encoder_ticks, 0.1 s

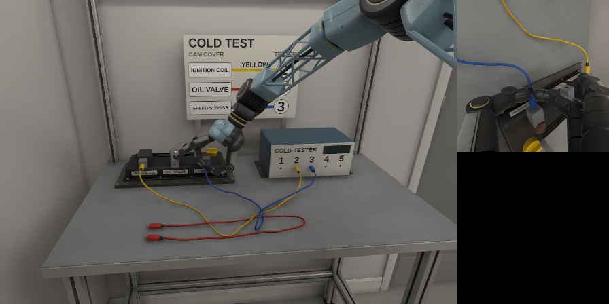R joints 26 62 26 71 14 44 -74, 937 -28 72, 23 50 -84, 57 63 53, 3, tips 0 -16 158, 30 95 177, 0 10 160, -30 94 176. Torso joints 567. Camera 162 384 498, 77 -50 -39, -54 -84 1
2341,2754,2345,2853,2207,2552,1201,3,0,-16,158,30,95,177,0,10,160,-30,94,176,567

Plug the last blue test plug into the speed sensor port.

2337,2766,2342,2823,2204,2567,1203,0,0,1,146,30,94,177,0,-18,139,-30,94,176,567
